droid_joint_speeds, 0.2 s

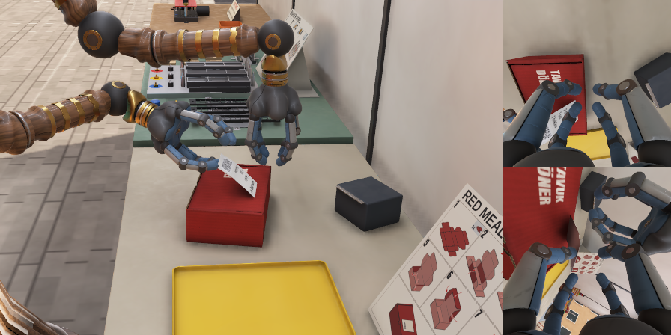R joints -41 -2 -8 92 -72 -78 110, 610 -41 182, 83 -47 -31, 5 -49 87, 62, tips 0 -41 180, 41 0 179, 0 41 179, -41 0 179. L joints -17 33 -3 66 2 -98 -131, 743 18 144, 2 0 -100, 87 49 1, 38, tips 0 29 179, 28 0 179, 0 -29 179, -28 0 179. Torso joints 563. Base. Camera 486 -1291 705, 14 90 -41, 99 -14 3

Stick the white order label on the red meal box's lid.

[-0.02, -0.02, -0.03, -0.10, -0.03, -0.01, 0.13, 0.68, 0.000, 0.000, 0.000, 0.000, 0.000, 0.000, 0.000, 0.000, 0.000, 0.000, 0.000, 0.000, -0.10, -0.03, -0.03, 0.01, 0.01, 0.02, 0.13, 0.80, 0.000, 0.000, 0.000, 0.000, 0.000, 0.000, 0.000, 0.000, 0.000, 0.000, 0.000, 0.000, 0.000, 0.000, 0.000, 0.00]
